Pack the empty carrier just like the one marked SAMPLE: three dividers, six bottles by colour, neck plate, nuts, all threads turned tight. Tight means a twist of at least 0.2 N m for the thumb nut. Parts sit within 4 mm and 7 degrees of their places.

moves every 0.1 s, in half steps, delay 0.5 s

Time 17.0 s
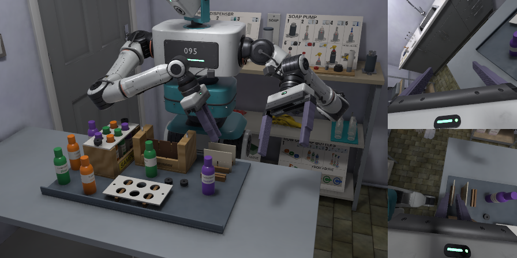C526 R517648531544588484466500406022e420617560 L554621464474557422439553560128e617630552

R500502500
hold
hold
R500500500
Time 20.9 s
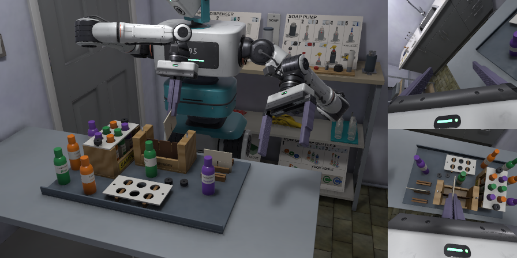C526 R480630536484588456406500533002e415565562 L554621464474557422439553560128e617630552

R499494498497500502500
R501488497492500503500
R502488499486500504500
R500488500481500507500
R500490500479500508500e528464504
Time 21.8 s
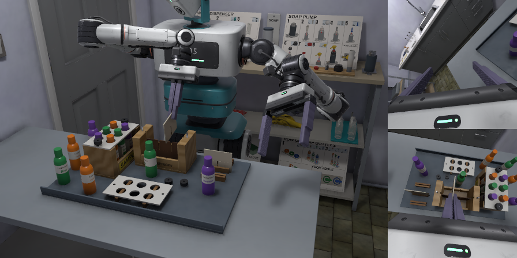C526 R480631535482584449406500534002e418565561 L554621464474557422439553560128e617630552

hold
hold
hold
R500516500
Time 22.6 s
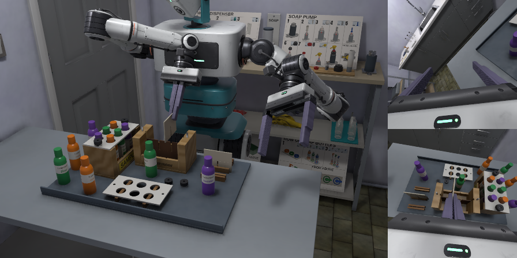C526 R480631536478577440406500534002e424559561 L554621464474557422439553560128e617630552

R500538500e511514491
R500528500
R500522500
R500528500
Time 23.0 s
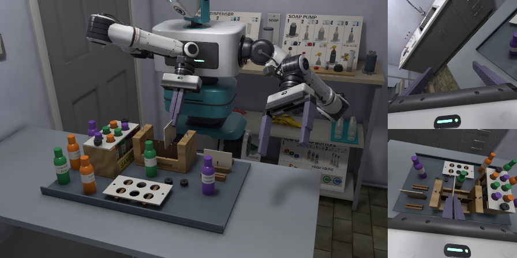C526 R480639536478576439406499534002e426562559 L554621464474557422439553560128e617630552

R500544500
R500558500
R499554498
R500520500
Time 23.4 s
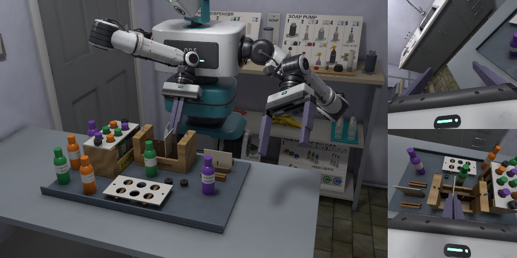C526 R480646536478576439406500534002e428565557 L554621464474557422439553560128e617630552

hold
hold
hold
R500498500500500500514
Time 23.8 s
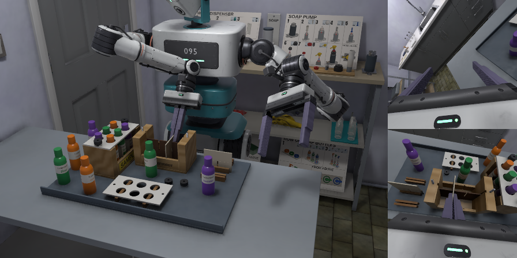C526 R480654535478576439406499534002e431570555 L554622463474558423439553560128e617630552

hold
R500500500
hold
hold
hold
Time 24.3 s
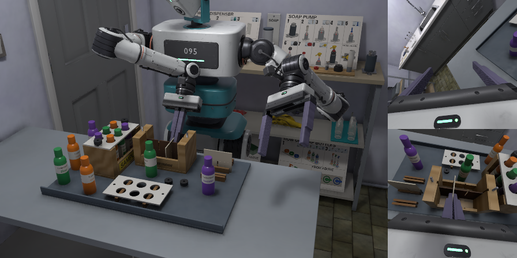C526 R480655536478576439406500534002e431571555 L554621464474557422439553560128e617630552

hold
hold
R500476500500500500506
R500450500500498500500
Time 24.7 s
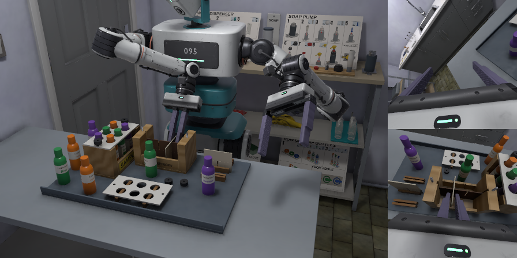C526 R480655536478576439406500534016e431571555 L554621464474557422439553560128e617630552

R503436498500490500500
R507434496503480501500e461454529
R515444490504470502500
R524458485504466502500
R527472486506464501500
R527484486506462501500
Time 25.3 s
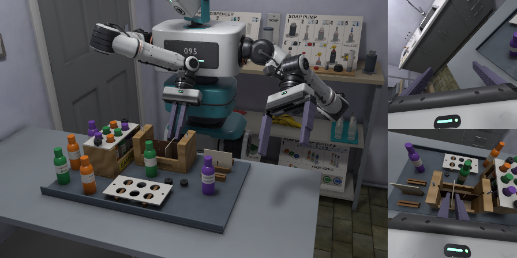C526 R480648536479576439405500532022e429568556 L554621464474557422439553560128e617630552

R528490485504462502500
R530494484504464502500
R532498483506464501500
R533500482506462501500
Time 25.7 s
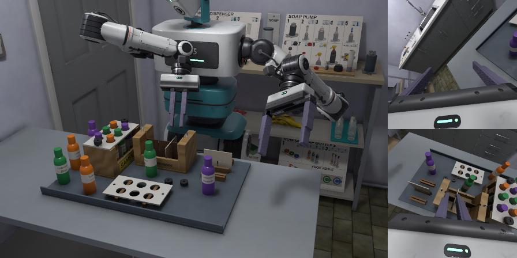C526 R484637533492578438400498510022e420561562 L554621464474557422439553560128e617630552

R535498481504462502500e486508504
R535500481504464502500e492506503
R533500482504464502500
R533500484507462503500
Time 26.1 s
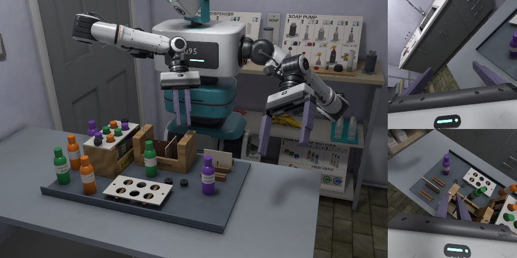C526 R491635530508581441402496481022e413562565 L554621464474557422439553560128e617630552

R533500484507462503500
R533502484504464502500
R529504486503464501500
R526508489506462501500
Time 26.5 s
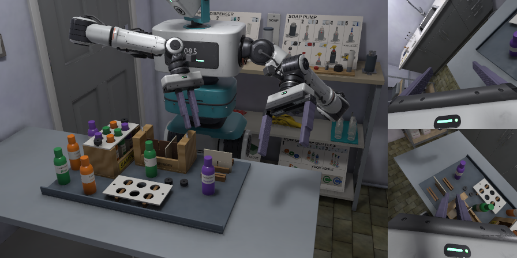C526 R498635526522583449411495454022e410564565 L554621464474557422439553560128e617630552

R524512490506462501500
R521516492504462502500
R519530493504464502500
R519544493504466502500
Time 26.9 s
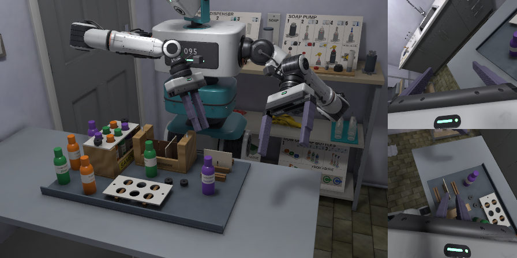C526 R506635522533586461428496431022e410568564 L554621464474557422439553560128e617630552

R512548497503474501500
R504542500501484502500
R500524500
hold
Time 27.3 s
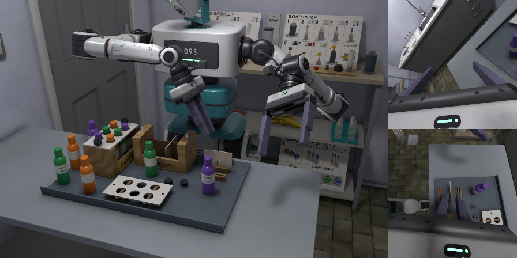C526 R511638520541588475451499413022e411574561 L554621464474557422439553560128e617630552

hold
hold
R500522500
R500544500499500498500
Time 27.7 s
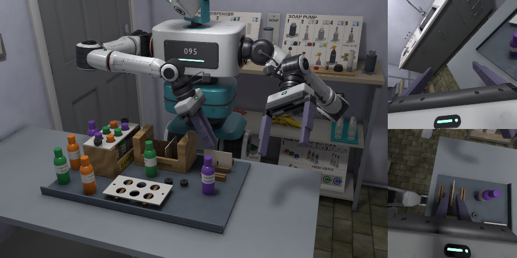C526 R513648519544589485466500406022e414583558 L554621464474557422439553560128e617630552

R500550500
R500544500500500500478e505514497
R500528500
hold
hold
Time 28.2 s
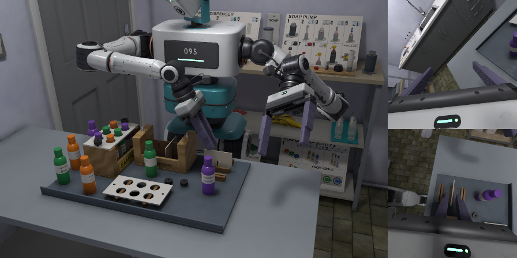C526 R513650519544589484466500406022e414584558 L554621464474557422439553560128e617630552

R500500500
hold
hold
hold
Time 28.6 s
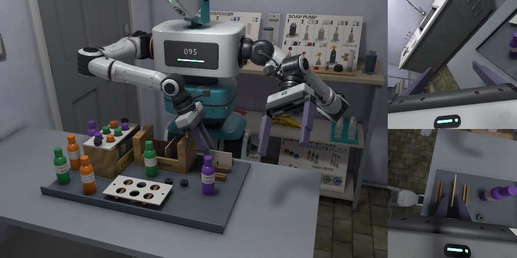C526 R513659519544588484466500406022e414588558 L554621464474557422439553560128e617631551

hold
hold
R500482500
R500460500500502500500
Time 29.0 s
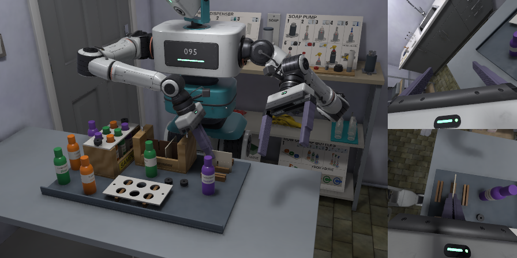C526 R513659519544588484466500406002e414588558 L554621464474557422439553560128e617630551

R499438498500510500500
R496422498500522500500
R491410501500530500500
R484406505500534500500
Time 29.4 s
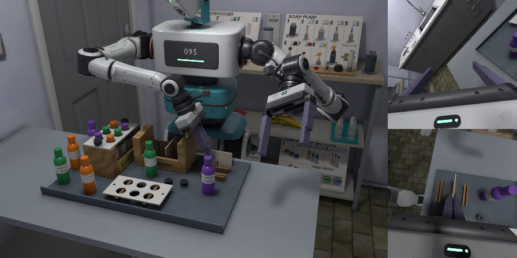C526 R513659519544588484466500406002e414588558 L554621464474557422439553560128e617630551

R471414511500536500500
R463430516500538500500
R465454515500538500500
R470472512501538502500
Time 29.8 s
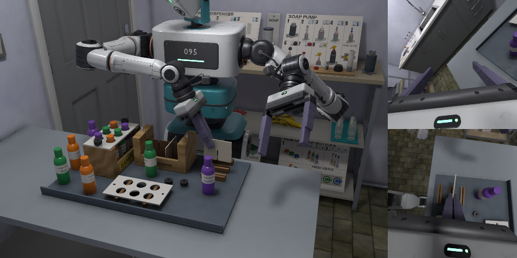C526 R512646519543588480458500409002e413580559 L554621464474557422439553560128e617630551

R470482512501538502500
R466486514500536500500
R463488516500536500500e497464521
R461490517500538500500
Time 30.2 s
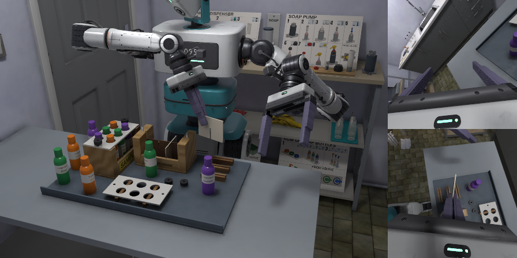C526 R507628521536588469435499424002e411567564 L554621464474557422439553560128e617631551

R461494520500538500500
R457498522501538502500
R453498522501538502500
R451500524500538500500
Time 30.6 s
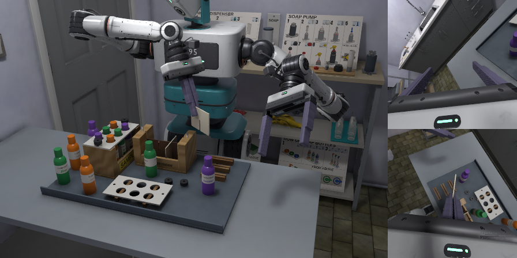C526 R499623524525588460416499446002e409559569 L554621464474557422439553560128e617631551

R452504525500536500500
R450504526502536499500
R452506525503538501500
R455510526501538502500
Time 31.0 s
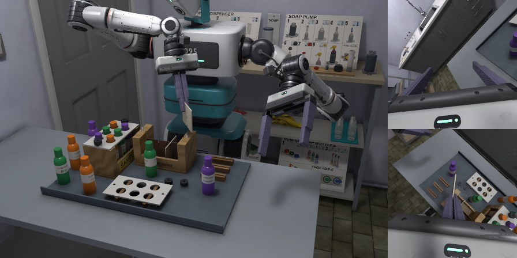C526 R490621529512588454404499473002e409552573 L554621464474557422439553560128e617630552

R462524522498536501500e510484505
R468536517500534500500
R481544512500524500500
R493544504500512500500
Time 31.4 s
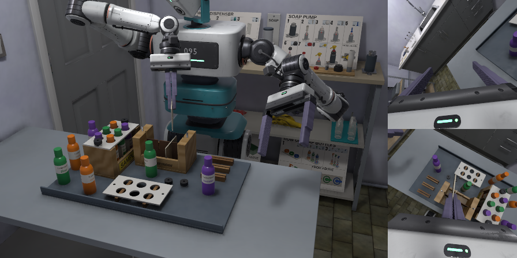C526 R479621534499588452400500501002e407549577 L554621464474557422439553560128e617630552

R498526501
R500508500
hold
hold
